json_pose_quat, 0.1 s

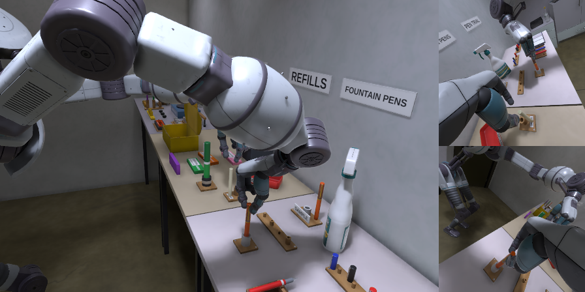R 552 -626 138, 1 7 -100, 7 100 7, 0, tips 22 44 153, 24 73 155, 9 54 84. L 704 -412 170, 1 0 -100, -6 100 0, 14, tips 21 -34 153, 23 -82 155, 9 -54 93. Camera 26 -1035 559, 66 66 -36, 72 -69 3
{"right": {"position": [0.552, -0.626, 0.138], "rotation": [0.003, 0.033, 0.999, 0.035], "gripper": 0.000, "thumb": [0.022, 0.044, 0.153], "index": [0.024, 0.073, 0.155], "middle": [0.009, 0.054, 0.084]}, "left": {"position": [0.704, -0.412, 0.170], "rotation": [0.004, -0.030, 1.000, -0.001], "gripper": 0.014, "thumb": [0.021, -0.034, 0.153], "index": [0.023, -0.082, 0.155], "middle": [0.009, -0.054, 0.093]}}

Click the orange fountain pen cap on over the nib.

{"right": {"rotation": [0.005, 0.085, 0.996, 0.035], "thumb": [0.023, 0.053, 0.151], "index": [0.025, 0.066, 0.152], "middle": [0.009, 0.054, 0.081]}, "left": {"thumb": [0.022, -0.034, 0.153], "middle": [0.009, -0.055, 0.093]}}
